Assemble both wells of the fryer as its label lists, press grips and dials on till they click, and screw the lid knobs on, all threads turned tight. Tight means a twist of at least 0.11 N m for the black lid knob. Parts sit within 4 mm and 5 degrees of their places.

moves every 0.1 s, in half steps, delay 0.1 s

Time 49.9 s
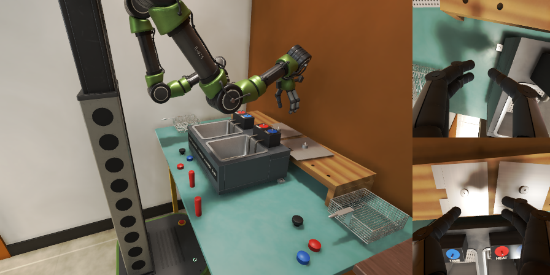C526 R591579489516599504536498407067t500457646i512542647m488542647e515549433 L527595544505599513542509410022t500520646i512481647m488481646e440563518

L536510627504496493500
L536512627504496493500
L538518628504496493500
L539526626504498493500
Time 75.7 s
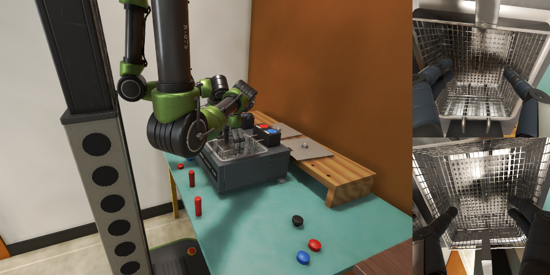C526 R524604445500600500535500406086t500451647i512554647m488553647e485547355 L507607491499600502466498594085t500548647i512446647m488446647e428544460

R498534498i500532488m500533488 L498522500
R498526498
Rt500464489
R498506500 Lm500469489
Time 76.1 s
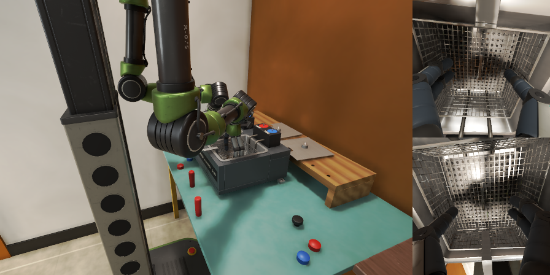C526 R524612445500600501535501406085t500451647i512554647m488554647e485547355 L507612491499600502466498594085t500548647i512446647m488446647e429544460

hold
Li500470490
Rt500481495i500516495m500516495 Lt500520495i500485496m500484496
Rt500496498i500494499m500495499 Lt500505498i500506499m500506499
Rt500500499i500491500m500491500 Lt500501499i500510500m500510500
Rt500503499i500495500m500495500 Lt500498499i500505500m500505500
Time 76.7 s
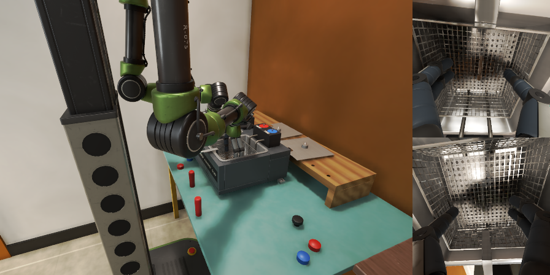C526 R524612445500600501534501406082t500453646i512552646m488552646e485547355 L507612491499600502466498594083t500547646i512447647m488447647e429544460

Ri500494500m500494500 Li500506500m500506500
Rt500513499i500490500m500490500 Lt500496500i500504500m500504500
Rt500528495i500477498m500477498 Lt500488499i500511500m500511500
Rt500499500i500499500m500499500 L498498498t500498500i500502500m500502500
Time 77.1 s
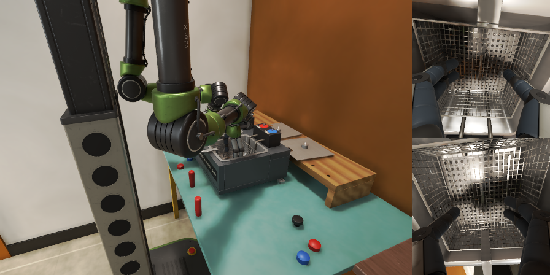C526 R524613445500600501535501406069t500457645i512543646m488544646e485547355 L507612491499600502466498594073t500546646i512455646m488455646e429544460

Rt500490501 Lm500499500
Li500497500
Ri500505500m500505500
hold
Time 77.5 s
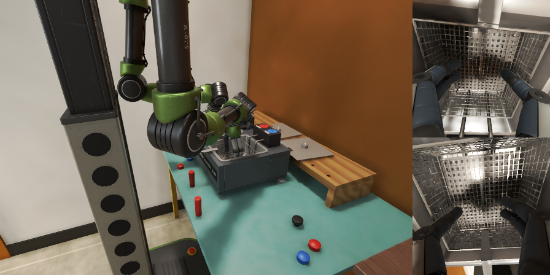C526 R524613445500600501535501406066t500458645i512541646m488541646e485547355 L507612491499600502466498594068t500543646i512458646m488458646e429544460

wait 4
R498498500
hold
hold
R498472498 L498474500
R500444498 L500448500500502498500
R512416500 L508420500500506500500
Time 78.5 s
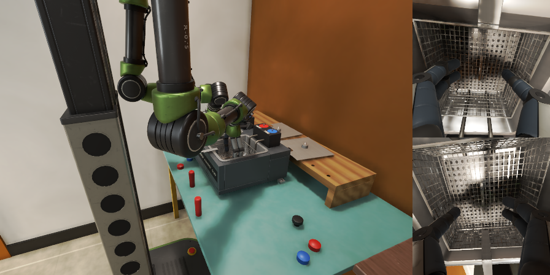C526 R524612445500600501535501406069t500456645i512542646m488542646e485547355 L507612491499600502467498594069t500544646i512458646m488457646e429544460

R528404503t500505500i500496500m500496500 L520406502500512500500t500496500i500504500m500504500
R558406507500502500500t500512500i500488500m500488500 L548404505498524502500t500488500i500512500m500512500
R586414511498504500500t500512500i500488500m500488500 L573410510498536502500t500488500i500512500m500512500
R609426515498506500500t500511500i500489500m500489500 L597422513498548502500t500489500i500511500m500512500
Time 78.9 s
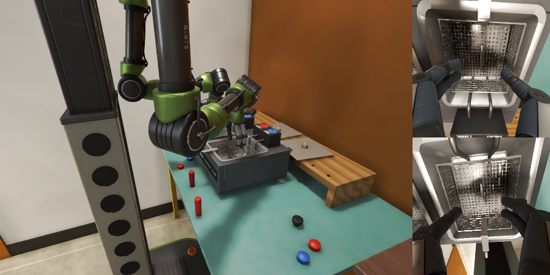C526 R528596445500600501534501406061t500461645i512539646m488539646e486547357 L510597491500600501473499596061t500539646i512461647m488461647e430545461

R619432517498506500500t500509498i500493499m500493499 L607432515498552502500t500491498i500507499m500507499
R625444518498506500500t500502500i500498500m500498500 L615444516498554500500t500497500i500503500m500502500
R629456517498506500500t500509498i500493499m500493499 L617452517500552500500t500491498i500507499m500507499
R631478519496508499500t500519494i500485496m500485496 L621464518500552500500t500481494i500515496m500515496
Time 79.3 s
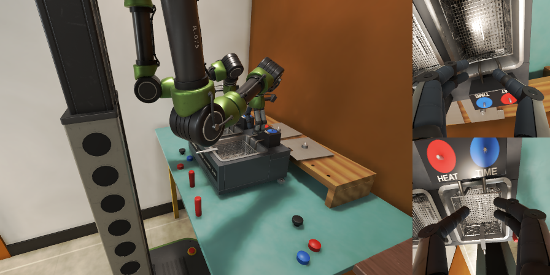C526 R548585448500600500531500405039t500472644i512528646m488528646e496546369 L528585494499600500502500600038t500528645i512472646m488472646e445547463

R633496520t500504500i500497500m500497500 L623476518498552500500t500502501i500500501m500500501
R633514520498506498500t500492503i500505502m500505502 L625492518498554500500i500495501m500495501
R633526520498506498500 L625508518498556500500i500492502m500492502
R626542521498506498500i500505501m500505501 L621528516498558500500t500505501
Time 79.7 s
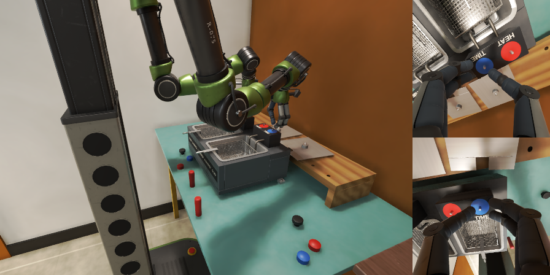C526 R572583452500600498528499404026t500479644i512523646m488523646e512542380 L550580497498600499533501594030t500524645i512476646m488476646e463546466

R620554521498506498500 L615546514496558497500
R610564520498506498500t500499500 L609560515496558497500
R600568520500506498500 L605568514496558497500
R577562515500506498500 L599568513496556497500
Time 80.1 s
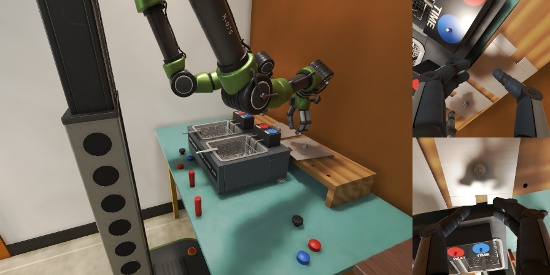C526 R593592455500600497524497403038t500472646i512527647m488527647e528533389 L570587500497600498563503577038t500528646i512473646m488473646e477543469

R551552510 L591564512498552498500
R526532505 L570556508498540498500
L546544503498528498500
L522528500
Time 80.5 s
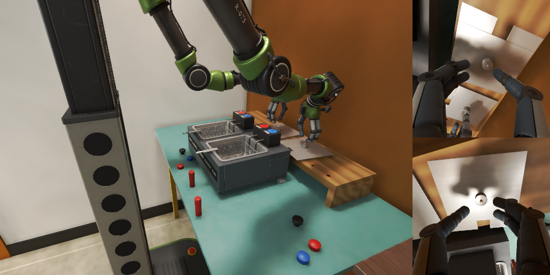C526 R604601458500600497521497402039t500471646i512527647m488527647e538525394 L586597503496600498583504556038t500529646i512473646m488473646e490538473

hold
L498502498500502498500
hold
hold
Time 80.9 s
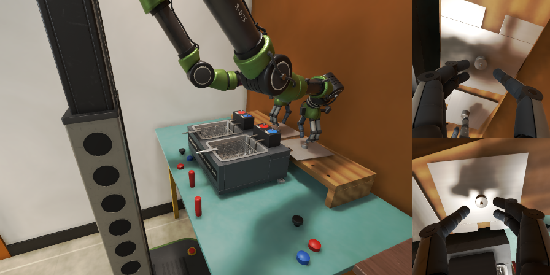C526 R605602458500600497521497402039t500471646i512527647m488527647e539525394 L590602503496600498587504548038t500529646i512473646m488473646e493536474

R498516498 L498518500
R498534498498500500500t500505500i500496500m500496500 L498536500t500495500i500504500m500504500
R498542498t500506500i500495500m500495500 L496544499i500505500m500505500
R498536500t500506500i500495500m500495500 L498538500t500495500
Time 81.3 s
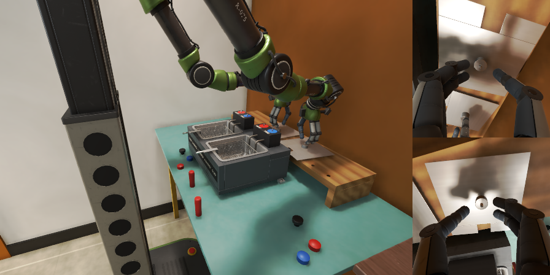C526 R605603458501600497521497402039t500472646i512527647m488527647e539524395 L590603503497600498588504548038t500528646i512473646m488473646e493536474

R496522499t500506500i500495500m500495500 L498522500t500495500i500505500m500505500
Rt500506500i500495500m500495500 Lt500495500i500505500m500505500
Rt500506500i500495500m500495500 Lt500495500i500505500
Rt500506500i500495500m500495500 Lt500495500i500505500m500505500
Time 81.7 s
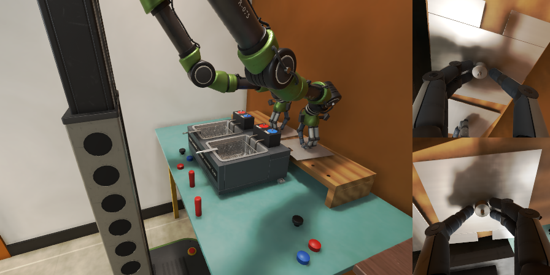C526 R605610458501600496521496402023t500480646i512521647m488521647e542521397 L590609503497600498588504548024t500521646i512480646m488479646e494535475

Rt500501500i500495500m500499500 Lt500495500i500505500m500505500
R498498498t500502499i500499500m500499500 Lt500500499i500499500m500505500
Rt500513494i500491496m500490496 Lt500493497i500505498m500504498
Rt500524488i500484493m500481493 Lt500481492i500514495m500512495
